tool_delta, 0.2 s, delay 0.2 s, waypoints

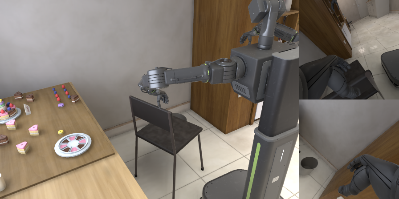R 652 584 1762, -8 99 15, -51 -17 84, 49, tips 13 8 105, 17 70 105, 3 71 106, -10 71 102, -23 73 91. L 45 801 1335, 16 98 -13, -64 0 -77, 55, tips 13 -5 104, 18 -73 106, 3 -73 105, -10 -74 102, -24 -76 91. Base. Camera 1642, -2 50 87, 100 5 0

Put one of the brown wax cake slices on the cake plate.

R500500500500500499500t500500500i500501500r500500500l500501500 L499498502500500500501t500498500i500501500m500501500r500502500l500502500 B500500500
